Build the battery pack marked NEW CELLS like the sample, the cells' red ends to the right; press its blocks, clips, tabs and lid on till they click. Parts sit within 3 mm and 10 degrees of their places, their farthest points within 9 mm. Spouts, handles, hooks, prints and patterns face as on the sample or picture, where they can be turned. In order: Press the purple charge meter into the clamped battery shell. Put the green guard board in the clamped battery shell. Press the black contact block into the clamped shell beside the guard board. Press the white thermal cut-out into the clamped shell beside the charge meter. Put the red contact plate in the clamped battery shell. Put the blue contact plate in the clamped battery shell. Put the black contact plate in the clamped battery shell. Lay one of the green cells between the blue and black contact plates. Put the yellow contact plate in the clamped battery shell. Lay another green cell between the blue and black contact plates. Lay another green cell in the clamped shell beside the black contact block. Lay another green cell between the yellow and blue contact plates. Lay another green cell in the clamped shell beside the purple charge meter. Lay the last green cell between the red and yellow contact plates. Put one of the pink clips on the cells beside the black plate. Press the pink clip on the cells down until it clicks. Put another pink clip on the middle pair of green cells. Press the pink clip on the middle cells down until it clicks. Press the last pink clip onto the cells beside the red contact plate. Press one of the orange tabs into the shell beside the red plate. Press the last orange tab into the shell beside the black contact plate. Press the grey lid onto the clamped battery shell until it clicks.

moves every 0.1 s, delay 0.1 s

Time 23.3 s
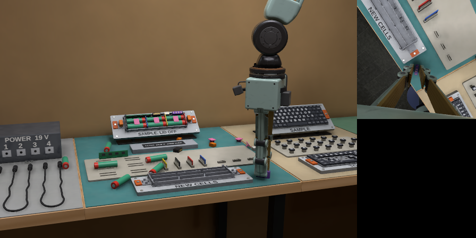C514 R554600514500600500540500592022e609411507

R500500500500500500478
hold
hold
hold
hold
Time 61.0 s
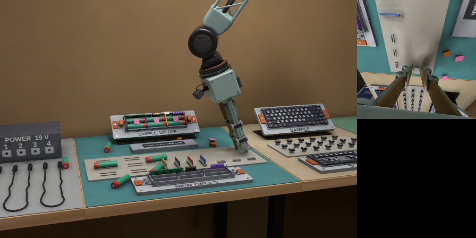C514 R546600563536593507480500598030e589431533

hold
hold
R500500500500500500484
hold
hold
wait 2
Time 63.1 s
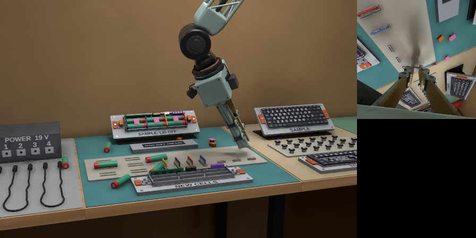C514 R546594554546586523525462589017e583433518

R500500484525522503500
R500501484526521505500
R501502485526520506500
R500501485526518509500
R501501486527517511500
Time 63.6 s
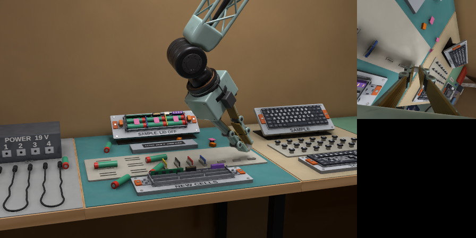C514 R546594546551575542558434547017e576439504

R501501485527516512500
R500502485526516514500
R500502485526515515500
R501503485525513517500
R502504484525511518500
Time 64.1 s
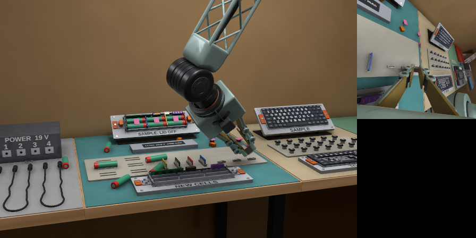C514 R546595537548562563583445491017e571444488

R502503484524511520500
R501505483523510522500
R502506483522509522500
R502508485518507519500
R501510490513505515500
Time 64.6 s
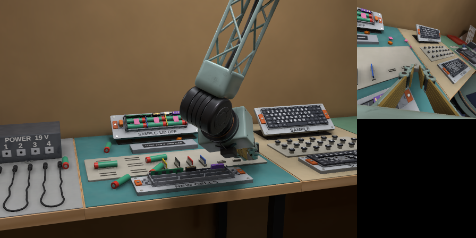C514 R547597529539550577592486463017e568451472

R501511495507503509500
R500510498
R500506500500500501500
hold
hold
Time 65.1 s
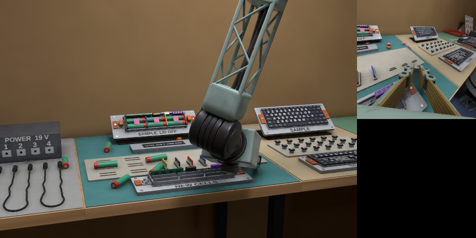C514 R548602527536547581591500459017e566455469

R500500500500500500510
hold
hold
hold
hold
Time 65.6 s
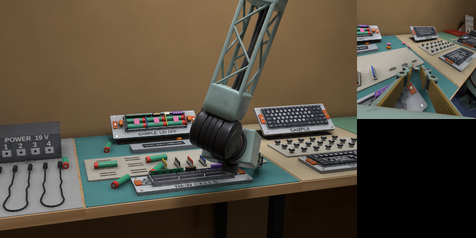C514 R548602527536547581591500459027e566455469

hold
R500493500
R500486500498500499500
R499483500490498493500
R499485502482496486500
R499490503476495483500
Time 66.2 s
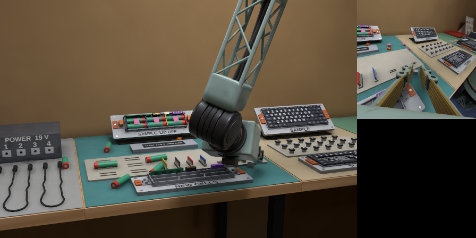C514 R547596527537551577592490462027e571447474

R499494503473494484500
R499496503471492485500
R500497503470489488500
R500497504470488490500
R501497503471486493500
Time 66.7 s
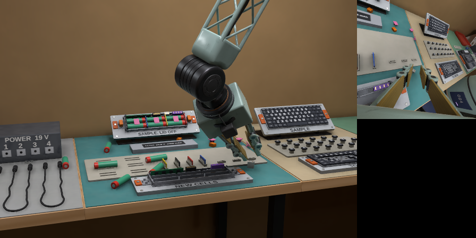C514 R547594528544573553588452492027e579435490

R500499504472484496500
R501499503472484499500
R501499503474483501500
R502499503476481504500
R502499502478480506500
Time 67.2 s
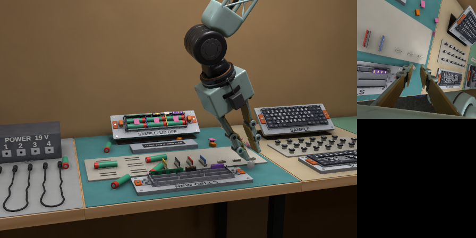C514 R547593530537589525579456542027e591424505

R503499503481479508500
R503500502483479510500
R503500502485479512500
R502500502488478513500
R503500502491477514500
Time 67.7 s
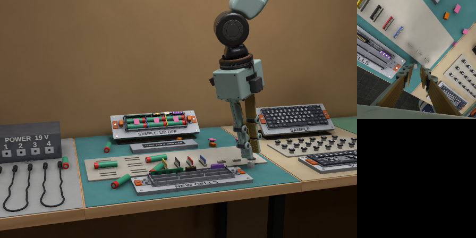C514 R549593531515599506559486580027e606413514

R503502501494482512500
R502504501497490507500
R500504500499496503500
R500502500
hold
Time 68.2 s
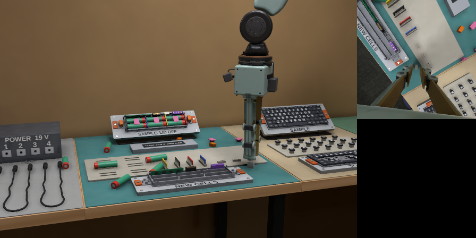C514 R549594532500600500540500591027e612410517

hold
hold
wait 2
R500506499500499500495
R500512499
R500515500
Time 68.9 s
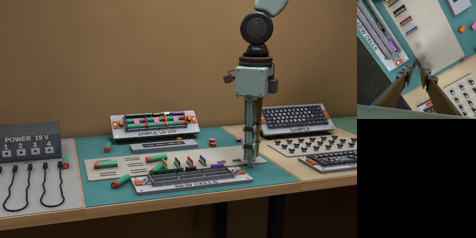C514 R550597531500600500540500592027e610411517

R500512500
R500507500
R500502500
hold
hold
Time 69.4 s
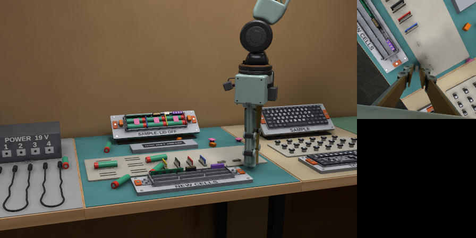C514 R550600531500600500540500592022e607413518

hold
hold
R500500500500500500478
hold
hold
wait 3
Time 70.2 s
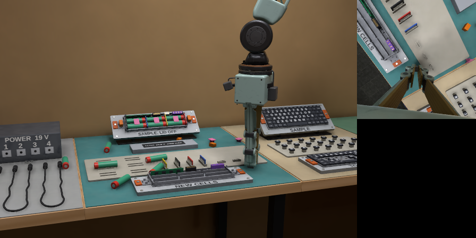C514 R550600531500600500540500592009e607413518

hold
hold
R499493500500499500500
R497486499500497500500
R487477493500492500500
R475476488500485499500
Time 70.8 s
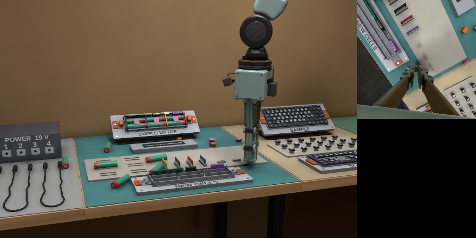C514 R547595530499600500534500594009e610411516

R463480482500478499500
R455490479499473500500
R451498476499471500500
R452502477499472501500
R458506480499478502500
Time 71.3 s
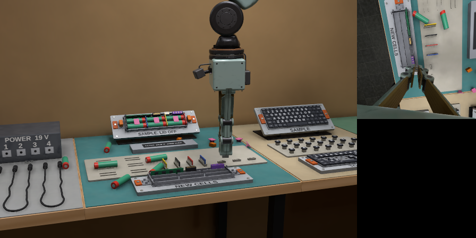C514 R523589518502600501484500599009e601416509

R467509484499484502500
R479512490499491502500
R490512495500496502500
hold
R500503500
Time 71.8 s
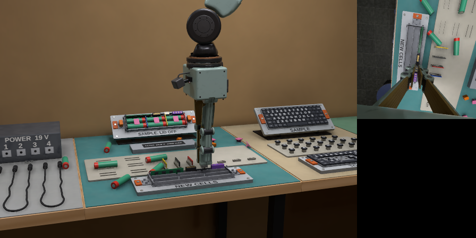C514 R515594514501600501472500596009e593422507

hold
hold
hold
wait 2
R500501500
R500503500
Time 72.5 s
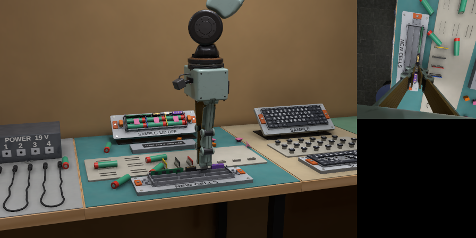C514 R515594514500600501473500596009e594422507

R500503500
R500503500
hold
R499502501
R500507501
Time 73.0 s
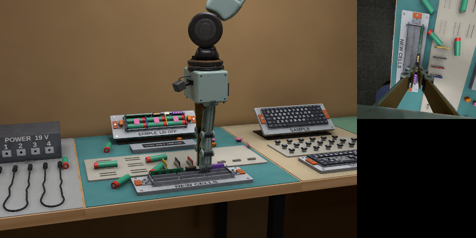C514 R515595515500600501473500596009e593423507

R500511500
R500509500
R500505500
R500503500499500500500
R500501500
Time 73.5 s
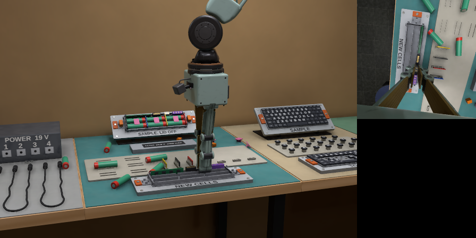C514 R515597515500600500473500596009e592423507

R500500500
hold
hold
R500500499500500500510
R500500499500500500509
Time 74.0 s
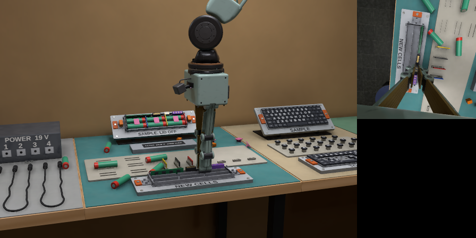C514 R515597515500600500472500596009e592423507

hold
R500500500
hold
hold
hold
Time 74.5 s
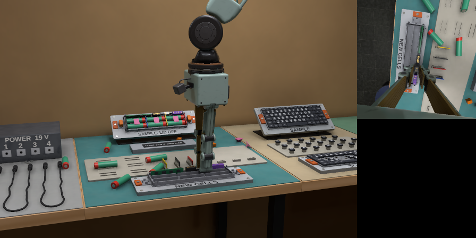C514 R515597515500600500472500596019e592423507

hold
R500494500
R500488501500502500500
R498484505500511500500
R495486509500522500500
R493490513500531499500
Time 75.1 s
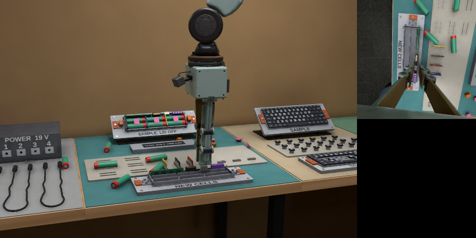C514 R514592517500600500489500599019e595421508

R493494515500537499500
R493498516500540500500
R493499516500540500500
R493499516500540500500
R493500515501540500500
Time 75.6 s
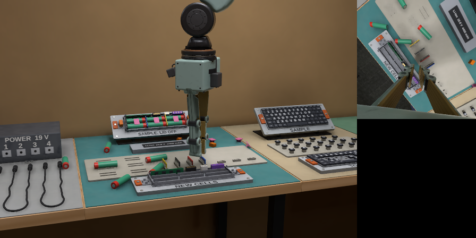C514 R510590526501600499563500578019e593423513

R493500516501539500500
R493502516501537500500
R494503515500531501500
R494504512501524501500
R496506509501515500500
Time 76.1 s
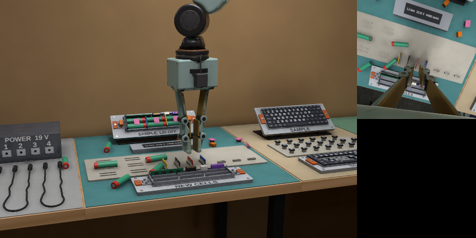C514 R507591533500600500595500531019e591425517

R498507504500507500500
R500504502
hold
hold
hold
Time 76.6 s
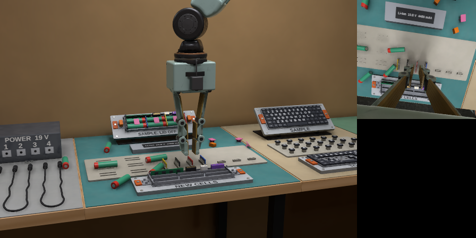C514 R506593534500600500596500528019e590426518

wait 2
R500506499501500500497
R500512499
R499515499
R499512500
R500507500
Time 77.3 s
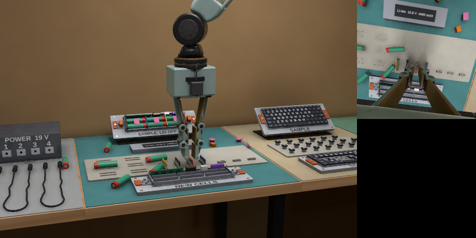C514 R506597533500600500596500528016e587429518

hold
hold
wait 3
R500500500500500500484
hold
hold
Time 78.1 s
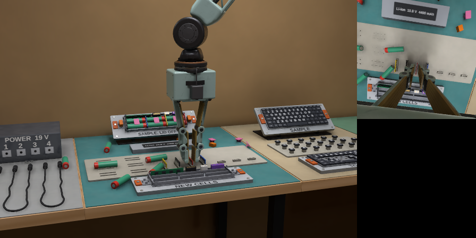C514 R506598533500600500596500528015e587429518

hold
hold
hold
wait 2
R500495500
R501488499
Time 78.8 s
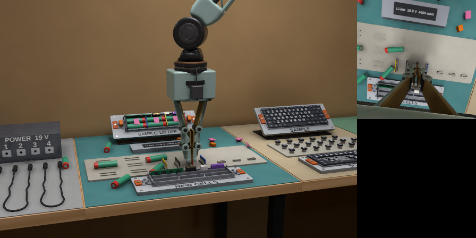C514 R506598533500600500596500528001e587429518

R507479494
R515476487
R526479477
R535488470
R539496467
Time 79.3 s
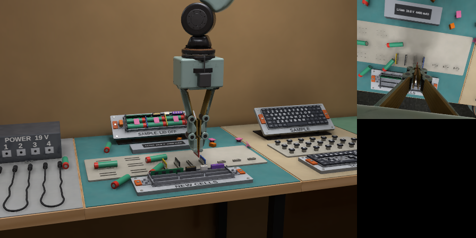C514 R516588525499600501596501528001e599418512

R537500468
R531503473
R524505479
R515507488
R507508494
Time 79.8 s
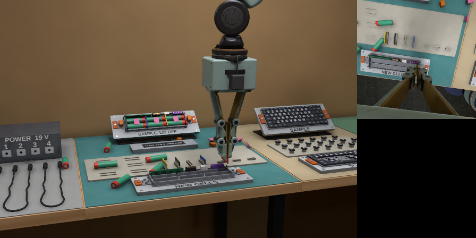C514 R531589512499600501596500528001e606413505

hold
hold
hold
hold
hold
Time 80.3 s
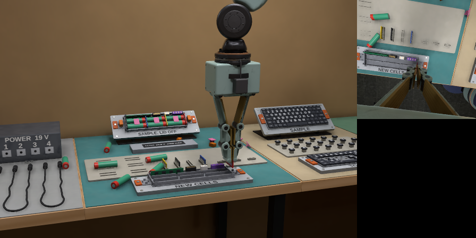C514 R532591512500600500596500528001e605414505

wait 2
R500502500
R499504500
R499506500
R500506500
R500507500
R501507500
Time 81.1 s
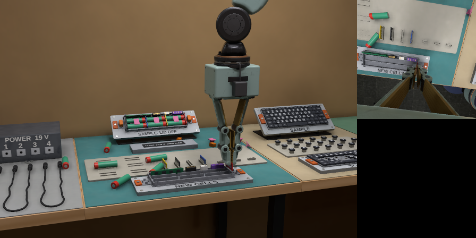C514 R532593512500600500596500528001e603415505

R501505499
R501503499
R500506499
R500509500
hold
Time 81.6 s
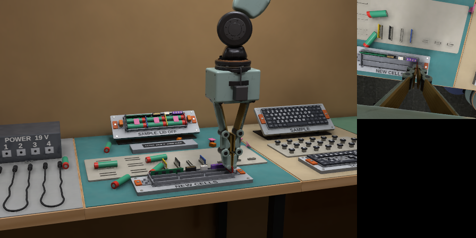C514 R532596512500600500596500528001e601416505

R500501500
hold
hold
R500500500499501500510
R500500500499501500506
R500500500500500500500
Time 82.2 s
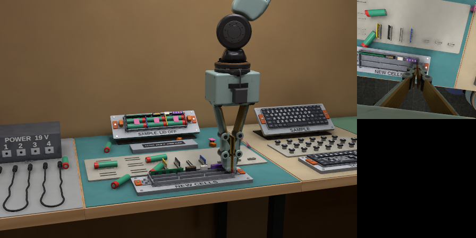C514 R532597512500600500596500527013e601416506

hold
hold
hold
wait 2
R500494500
R498487503
